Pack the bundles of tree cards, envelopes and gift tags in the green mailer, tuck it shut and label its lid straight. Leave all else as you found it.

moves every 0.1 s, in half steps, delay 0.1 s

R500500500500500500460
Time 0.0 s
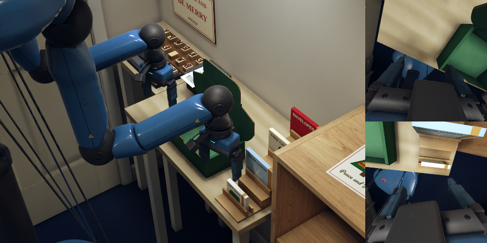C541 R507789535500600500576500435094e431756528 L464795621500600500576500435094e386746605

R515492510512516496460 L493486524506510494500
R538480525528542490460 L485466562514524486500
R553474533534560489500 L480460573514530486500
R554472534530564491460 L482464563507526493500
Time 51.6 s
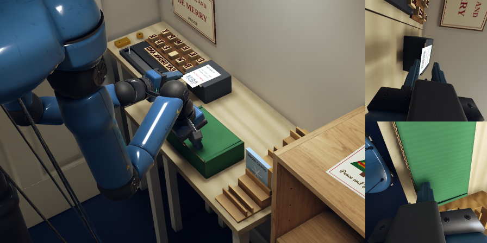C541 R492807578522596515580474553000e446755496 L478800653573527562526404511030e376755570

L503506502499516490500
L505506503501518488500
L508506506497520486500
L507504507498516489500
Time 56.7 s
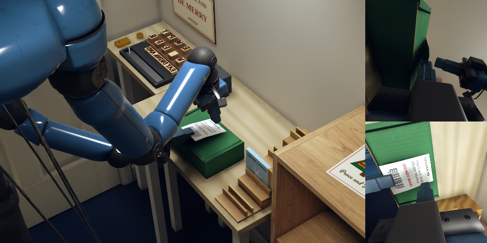C541 R506794591512599508582485555000e459747517 L488801587587513548511401507000e366756567

R502504508
hold
hold
hold
hold
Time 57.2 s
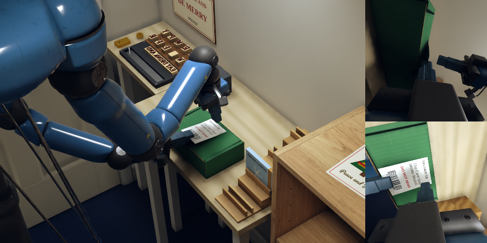C541 R506795593512599508582486555000e461746519 L487802587587514548511401508000e367756567

hold
hold
R498498499
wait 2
R494522513
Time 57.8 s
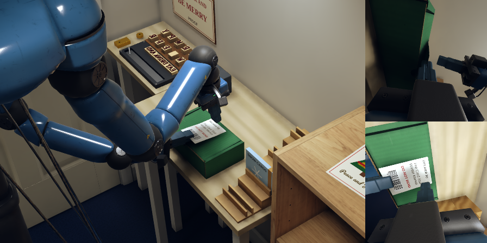C541 R506795593512599508582486555000e460746519 L487802587587514548511401508000e367756567

R490542527
R490542527
R492534516
R496524507
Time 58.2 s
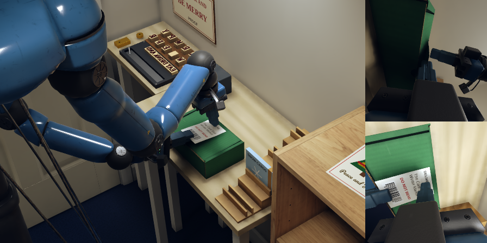C541 R504803597512599507582486555000e460745522 L487803587587514548511401508000e367756567

R499518502
R500516500
R500516500 L500500500500500500511
L500498500
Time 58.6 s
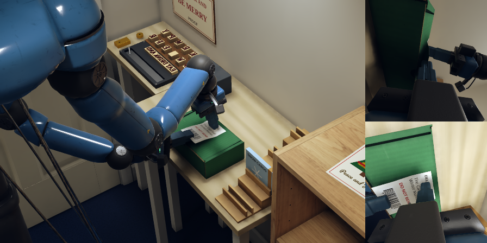C541 R504806598512599508582486555000e461744522 L487802587587514548511401508000e367756567

L498496499
L498494499
L497494498
L485496497
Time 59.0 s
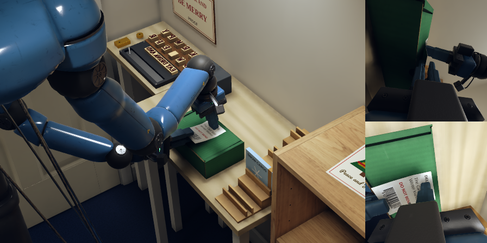C541 R504806598512599508582486555000e461744522 L487801586587514548511401508011e366756567

L472496498
R497504498 L466494501501500498500
R492494494 L462490506502500497529
R475492483 L457480515506500492500
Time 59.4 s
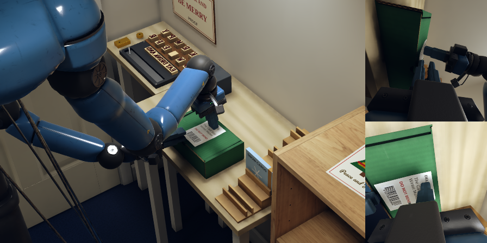C541 R503806598512599508582486555000e460744522 L481800586587513548511401507011e361755568

R461490472 L453470524510500485500
R464500474 L452468528512498482500
R478510483 L455472532512498482500
R488516492 L458474534512500482500
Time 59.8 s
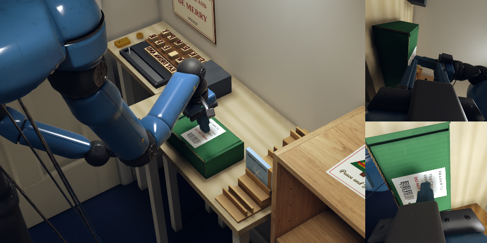C541 R497805593512599508582486555000e456748517 L470794592587500549500400500040e352754568

R497516498 L460476536512500482500
R500514500 L460476536512500482500
R498512499 L463476533512500482500
R493500496 L480486520508500488500
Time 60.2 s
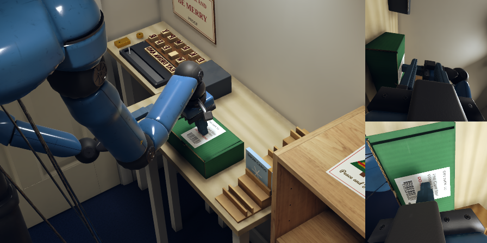C541 R496806592512599508582485555000e455749515 L461789599586483548486401491040e346752563

R485490490 L496496507
R472490481
R459496471
R468504479
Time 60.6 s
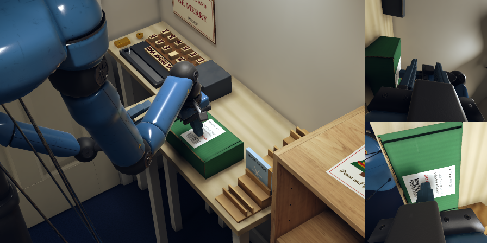C541 R491805589512599508582486555000e453750512 L460788601586479547483402489040e346752561

R485510490 L498498499
R495516497
R498516499
R500512500
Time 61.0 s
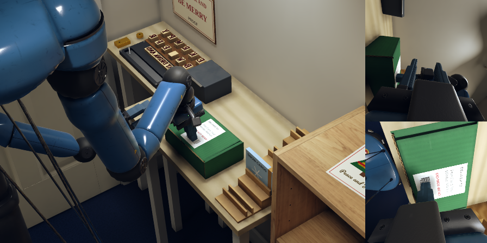C541 R488806587512599508582486555000e451752509 L459787601586479547483402489040e346752561

hold
R500512500
hold
hold
hold
L502502504
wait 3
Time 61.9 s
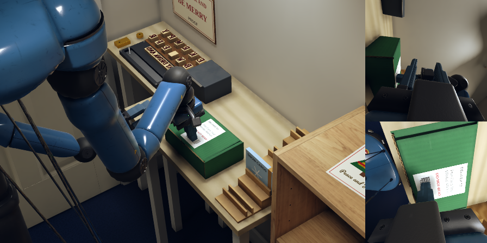C541 R488806587512599508582486555000e451752508 L459787601586479547483402489040e346752561

R501486498
R502458489500500500540
R507440471503500495540
R513440448506500492540
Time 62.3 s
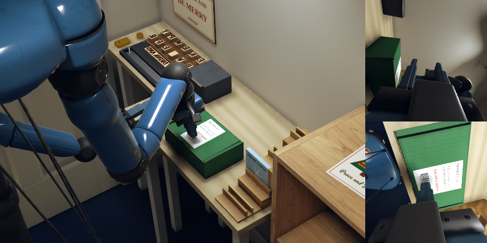C541 R488800585512599508582485555000e451752508 L460788602586479548483402489040e346752561

R515440433506500492540
R514440428507500490540
R517442427507502490540
R515446433506500492528
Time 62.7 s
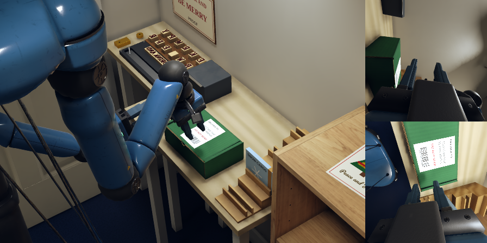C541 R491787571519597514581476554039e447755496 L459787601586479547483402489040e346752561

R510466459502500494500
hold
hold
R501500503500500500500
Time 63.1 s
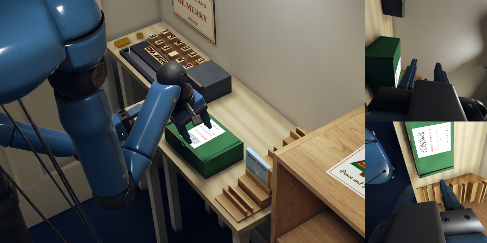C541 R493781563523596515580473553060e444755490 L459788601586479547483402489040e346752561

R500500500
hold
hold
hold
hold
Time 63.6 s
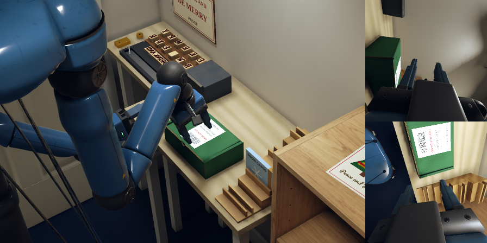C541 R493781563523596515580473553060e444755490 L459788601586479547483402489040e346752561

hold
hold
hold
hold
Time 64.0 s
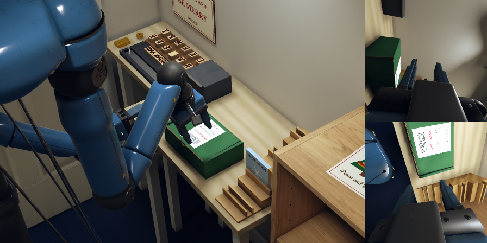C541 R493781563523596515580473553060e444755490 L459788601586479547483402489040e346752561

hold
hold
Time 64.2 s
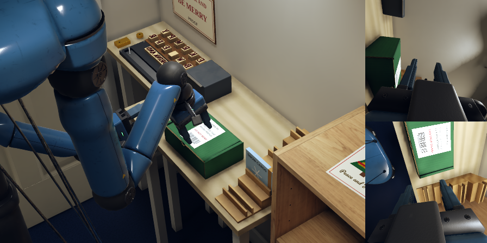C541 R493781563523596515580473553060e444755490 L459788601586479547483402489040e346752561

hold
hold
hold
hold
hold
hold
L500500500
done
